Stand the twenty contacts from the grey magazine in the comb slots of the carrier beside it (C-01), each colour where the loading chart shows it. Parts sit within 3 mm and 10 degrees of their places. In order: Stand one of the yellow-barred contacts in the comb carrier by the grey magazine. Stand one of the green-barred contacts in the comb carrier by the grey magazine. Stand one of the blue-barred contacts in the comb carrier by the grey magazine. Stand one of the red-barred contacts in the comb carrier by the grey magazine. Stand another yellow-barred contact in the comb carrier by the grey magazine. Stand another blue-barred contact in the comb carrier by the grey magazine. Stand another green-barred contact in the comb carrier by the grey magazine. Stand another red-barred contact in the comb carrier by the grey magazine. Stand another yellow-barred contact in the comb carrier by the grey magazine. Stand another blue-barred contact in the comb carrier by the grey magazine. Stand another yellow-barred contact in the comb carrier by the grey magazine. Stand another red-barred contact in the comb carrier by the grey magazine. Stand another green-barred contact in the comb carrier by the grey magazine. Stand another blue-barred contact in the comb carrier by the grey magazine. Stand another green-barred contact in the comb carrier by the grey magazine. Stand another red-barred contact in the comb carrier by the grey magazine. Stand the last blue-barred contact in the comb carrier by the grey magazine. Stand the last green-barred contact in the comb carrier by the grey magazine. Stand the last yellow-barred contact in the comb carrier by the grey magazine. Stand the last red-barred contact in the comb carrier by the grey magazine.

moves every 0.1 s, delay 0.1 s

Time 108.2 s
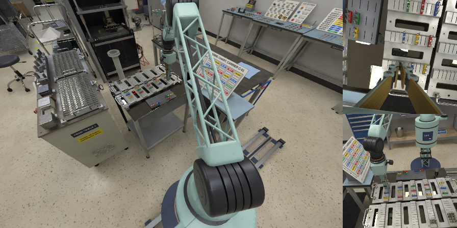C550 R490681514500600500438500578007e509533416

hold
hold
R500496500
R499489500
R496483490500501500500
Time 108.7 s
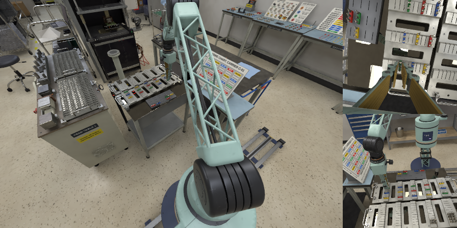C550 R490679514500600500437500578013e509532415

R491482474
R486485460500501499500
R482491453
R481497450499501500500
R482499449498501500500
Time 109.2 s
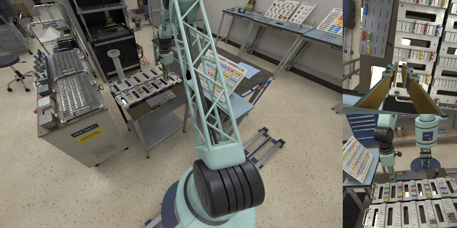C550 R483673493500600502439498579013e504512404

R482500450498501500500
R482500450498501500500
R482499449497501500500
R482500449497501500500
R482501450497501500500
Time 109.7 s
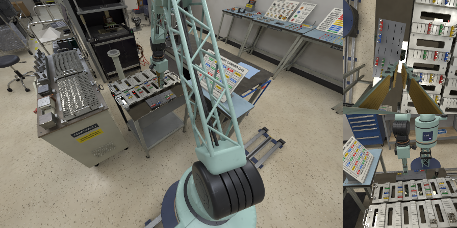C550 R473673466500600502441498580013e496498391

R482500450498501500500
R482500450498501500500
R481502449497501500500
R483507455497501500500
R486516463498501500500
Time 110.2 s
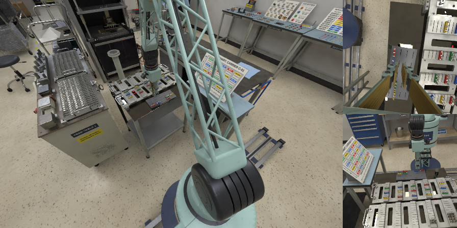C550 R464674439500600502442499582013e488490380

R491519475
R496517488
R499511497
R500505500
hold
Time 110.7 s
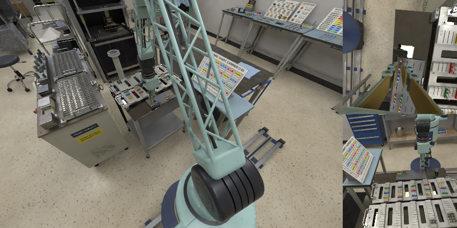C551 R461682432500600501443500582013e484493381

hold
hold
R500508500
R500514501500501500500
R500513501
